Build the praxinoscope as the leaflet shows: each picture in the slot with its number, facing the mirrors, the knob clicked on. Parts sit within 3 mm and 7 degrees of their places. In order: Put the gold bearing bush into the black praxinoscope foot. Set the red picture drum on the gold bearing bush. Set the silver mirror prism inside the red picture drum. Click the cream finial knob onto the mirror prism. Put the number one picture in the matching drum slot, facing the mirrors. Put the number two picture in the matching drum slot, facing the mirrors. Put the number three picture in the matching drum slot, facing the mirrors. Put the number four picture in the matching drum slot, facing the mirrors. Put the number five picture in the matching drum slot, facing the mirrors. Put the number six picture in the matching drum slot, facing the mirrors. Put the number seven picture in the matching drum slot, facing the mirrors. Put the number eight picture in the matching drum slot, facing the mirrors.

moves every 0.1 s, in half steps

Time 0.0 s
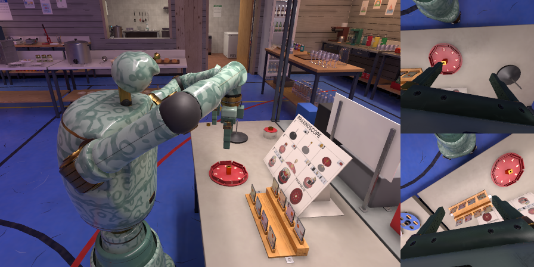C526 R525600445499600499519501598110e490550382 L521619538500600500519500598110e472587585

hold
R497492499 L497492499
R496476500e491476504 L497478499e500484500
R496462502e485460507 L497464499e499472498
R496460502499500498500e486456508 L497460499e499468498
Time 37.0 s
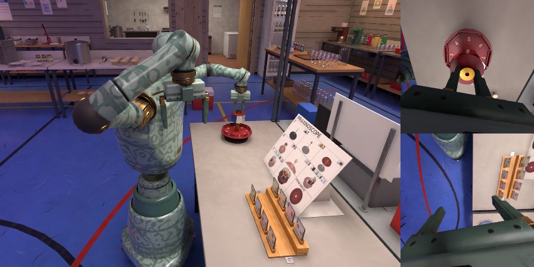C526 R490577426501600500596500528110e432559401 L559636605497600502600503494031e512583658

L501530497503500503500
L499522498503500503500
hold
L500502500
hold
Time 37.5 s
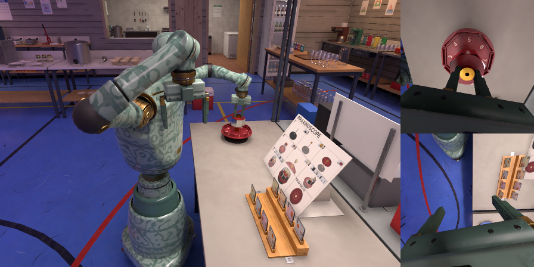C526 R490577426501600500596499528110e432559401 L559642605495600505600505494031e514584657

hold
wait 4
L499502498
L499506498
L500506500
L498504501
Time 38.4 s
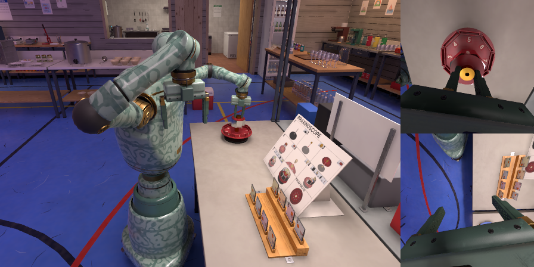C526 R490577426501600500596500528110e432559401 L559643605495600505600505494031e515584656

L497504499
L499506498
L500498500
hold
hold
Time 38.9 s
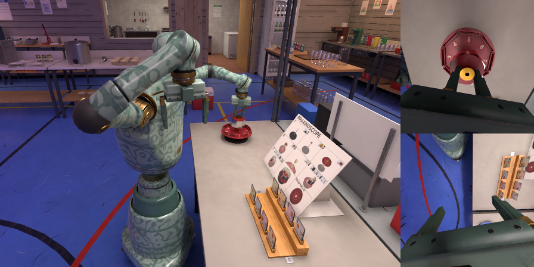C526 R490577426501600500596500528110e432559401 L559643605495600505600506494031e515584656

hold
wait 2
L498498501
L496500500
L496500502502500499500
L496500502
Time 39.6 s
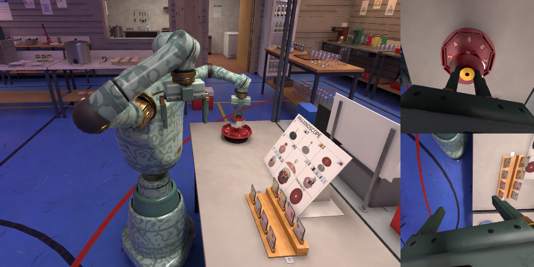C526 R490577426501600500596499528110e432559401 L559643605495600505600505494031e514584657

L496500502
L495500504497500499500
L495500504497500497500
L495500504496500495500
L496500502496500495500
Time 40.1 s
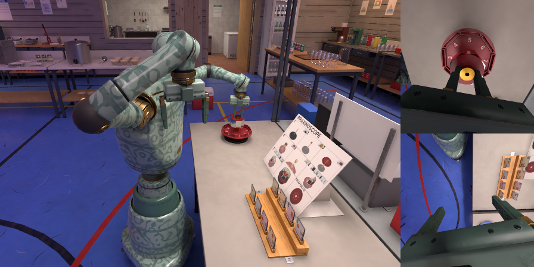C526 R490577426501600500596500528110e432559401 L558643606498600503600502494031e512584658

L498500501496500495500
hold
L500500500499500498500
hold
hold
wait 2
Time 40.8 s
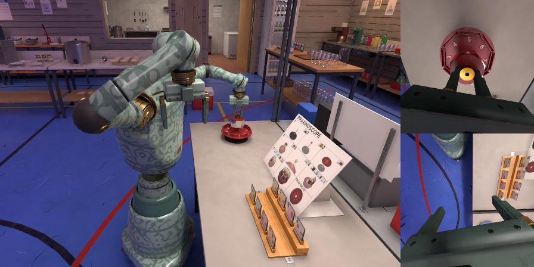C526 R490577426501600500596499528110e432559401 L558643606500600501600500494031e510585659

L500494500500492500500
L500490500500484500500
L500492500500472500500
L498494501500460500500
L500496500500450500500
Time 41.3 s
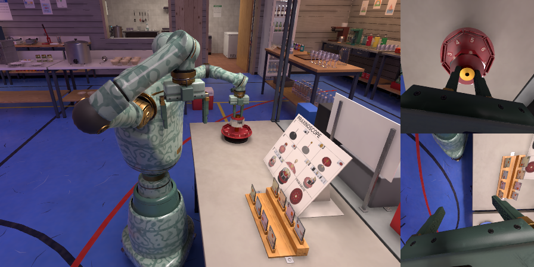C526 R490577426501600500596499528110e432559401 L558642606500600501599500514031e510584659

L500496500500446500500
L499498498500446500500
L497498499500450500500
L498498501500460500500
L500496500499472498500
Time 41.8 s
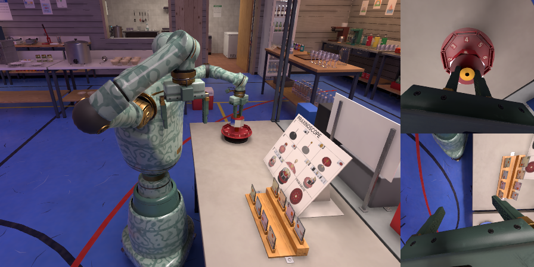C526 R490577426501600500596499528110e432559401 L558642606500600501582499558031e510584659

L500496500499480498500
L500498500500486500500
hold
hold
L498498501500500500500
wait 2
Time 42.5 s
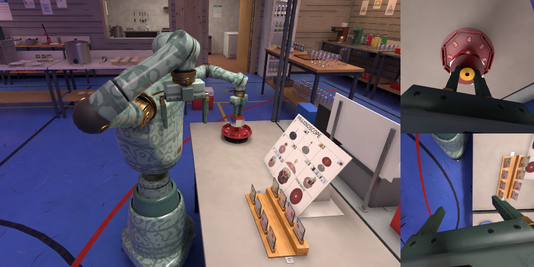C526 R490577426501600500596500528110e432559401 L558642606500600501575499566031e510584659

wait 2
L501498502498500501500
L503500503495500504500
L504502505493500508500
L504502505492500506500
L502504504
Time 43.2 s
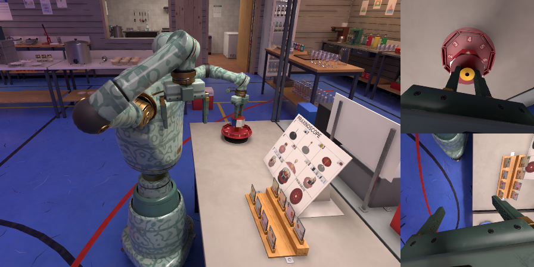C526 R490577426501600500596500528110e432559401 L559642606496600496575505566031e510584659

L499504503
L498506501
L500506500
L500498500
hold
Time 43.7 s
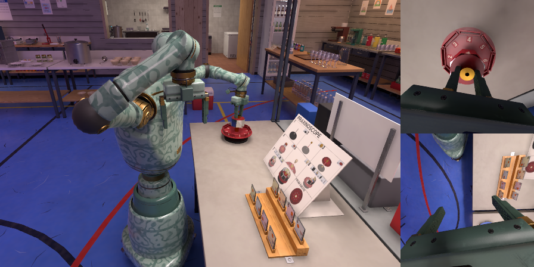C526 R490577426501600500596499528110e432559401 L559643607496600496575506566031e510585659

hold
hold
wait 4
L497500499501498502500
L497500497
hold
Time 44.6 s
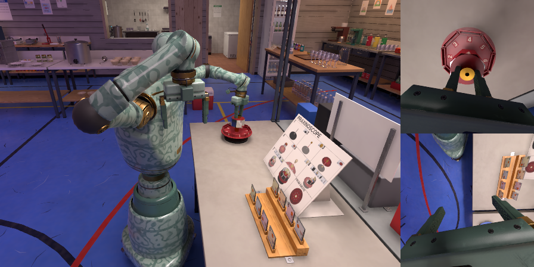C526 R490577426501600500596499528110e432559401 L559643606496600496574506567031e510585659

L497502497
L497500497501500497500
L496498495503500497500
L496498495505500496500
L497498497505500496500
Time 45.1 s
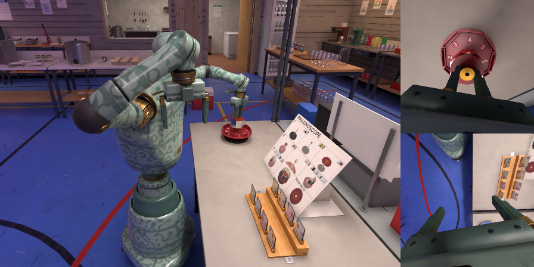C526 R490577426501600500596500528110e432559401 L558644606498600499574502567031e510585659

L498500496505500496500
L499500498
L500500500
L501500502
L500500500
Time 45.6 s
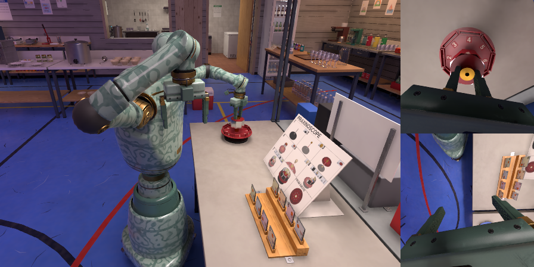C526 R490577426501600500596500528110e432559401 L558644606500600501574500567031e510585659

hold
hold
L498512501
L498524501
L500530500
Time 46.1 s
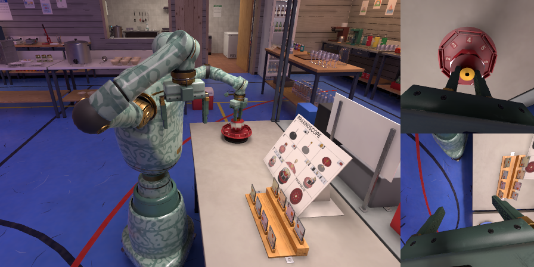C526 R490577426501600500596499528110e432559401 L558648606500600501574500567031e511585659

L500530500
L500526500
L500522500500500500519
hold
L499502498
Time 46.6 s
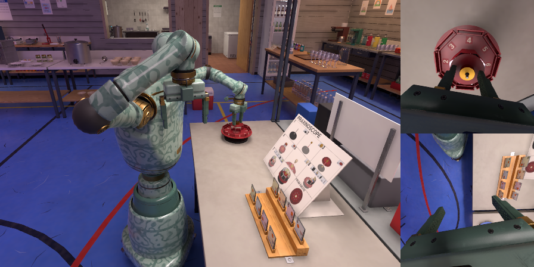C526 R490577426501600500596499528110e432559401 L558654606500600501574500567050e511587658

hold
hold
hold
L501480502500500500510
L500456500
L506432493499502498500
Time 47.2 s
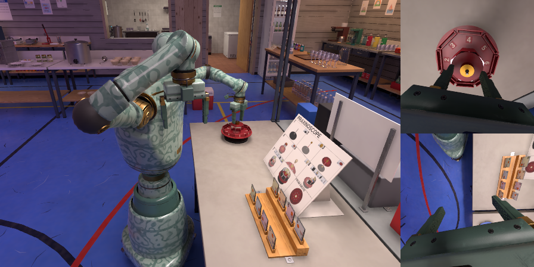C526 R490577426501600500596500528110e432559401 L558649606500600501574499567060e511586659

L517422479497506497500
L543450450493514494500
L570490421488522492500
L582520404485526491500
L585532401484526489500e572512440
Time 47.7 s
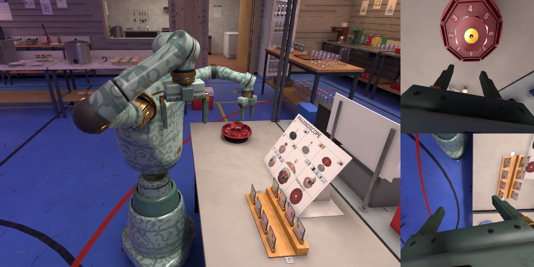C526 R490577426501600500596500528110e432559401 L572641590504600492583500555060e523585650

L583536402484526488500e565516436
L583538402482526488500
L583538402480526489500
L583538402480526489500
L578540406483524490500
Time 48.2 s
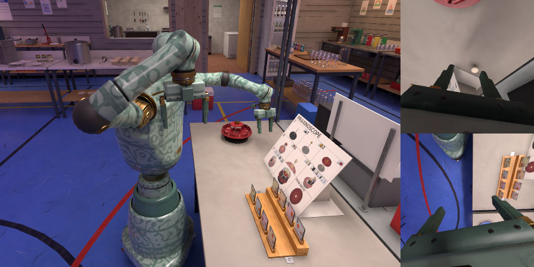C526 R490577426501600500596500528110e432559401 L594650564508596475594501533060e540592629

L571544414483522492500
L552552440489516494500
L531556466493508494500
L513546485
L502532495
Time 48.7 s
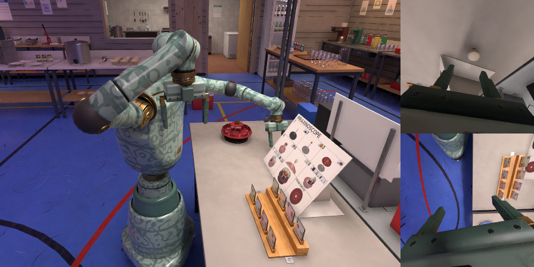C526 R490577426501600500596500528110e432559401 L605663549507594465598501521060e545602612

L500516500499500498500
hold
hold
hold
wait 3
L504510514
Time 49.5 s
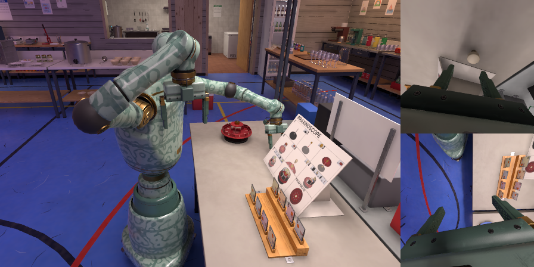C526 R490577426501600500596500528110e432559401 L606665549508593465598500521060e545603612

L508522527
L508534523
L504542509
L501538502
L498528501
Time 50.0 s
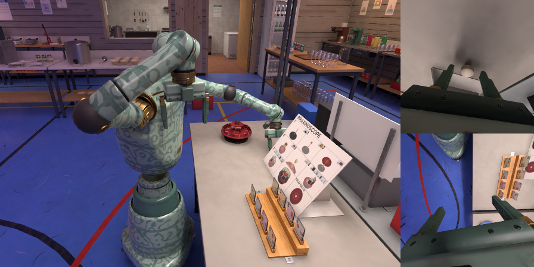C526 R490577426501600500596499528110e432559401 L607674553507593465598500520060e544608611

L498514501
hold
hold
L500498500500500500460
L500498500500500500460
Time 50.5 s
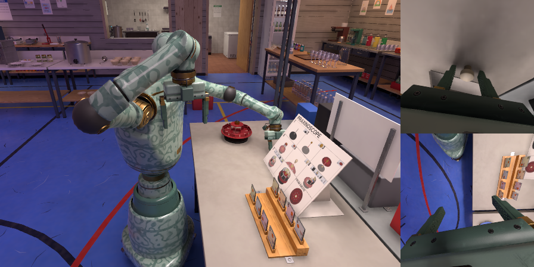C526 R490577426501600500596499528110e432559401 L607676553507593465598500521036e544608611

L500498500500500500460
L498500501500500500471
hold
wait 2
L500480500e502482505
L499456503
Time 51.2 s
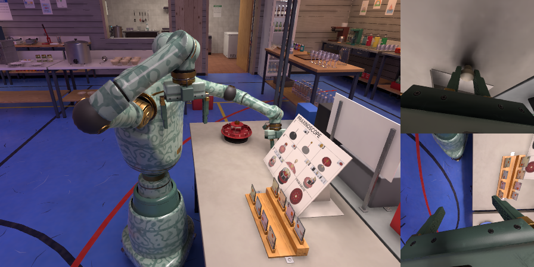C526 R490577426501600500596500528110e432559401 L607674553508593465598500521028e544607611

L494430507
L483416516
L461416539
L436426563
L423442578
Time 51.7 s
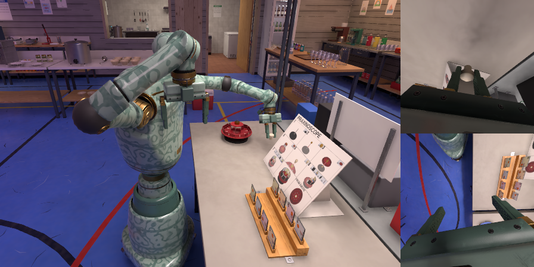C526 R490577426501600500596500528110e432559401 L597654564509593465598499521028e540597627

L415450584
L415454584
L414456587
L414456587
L414456587
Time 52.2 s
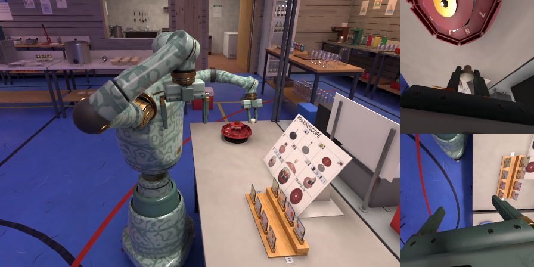C526 R490577426501600500596500528110e432559401 L575642587509593465598499521028e520590653

L417458583
L424464575
L441488559
L460512542
L478524523
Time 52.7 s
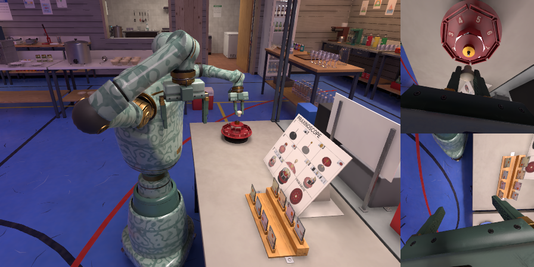C526 R490577426501600500596499528110e432559401 L559638603508593465598500521028e498585665

L491524509
L496514502
hold
L500500500
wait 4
L499500503
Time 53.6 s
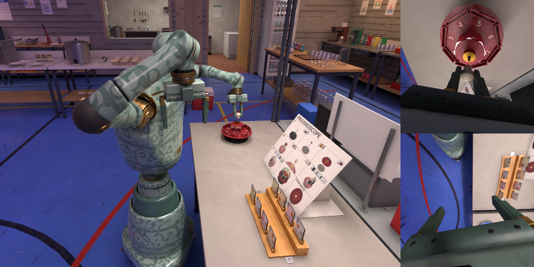C526 R490577426501600500596499528110e432559401 L558641603507593465598500521028e497585665

L499500507
L496502511
L496502511
L498506505
L499508503
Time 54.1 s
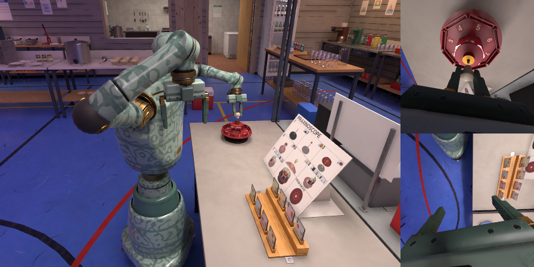C526 R490577426501600500596499528110e432559401 L558642605507593465598500521028e495584666

L500510500
L498510501
L498512501
L500512500
L500510500
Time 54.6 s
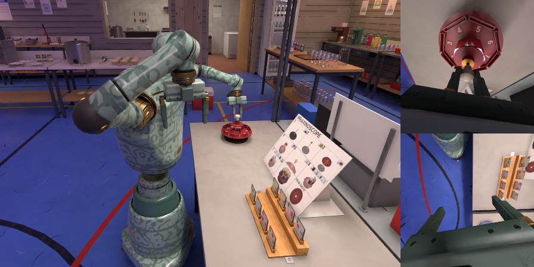C526 R490577426501600500596499528110e432559401 L558645605507593465598500521028e495585665

L500510500
L500510500
L500510500
L500510500
L500500500
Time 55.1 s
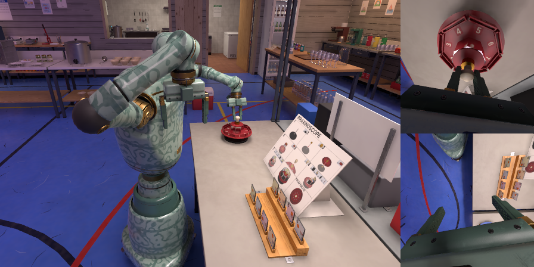C526 R490577426501600500596499528110e432559401 L558648605507593465598500521028e496585665

hold
L500500500
hold
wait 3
L500504500
L500508500
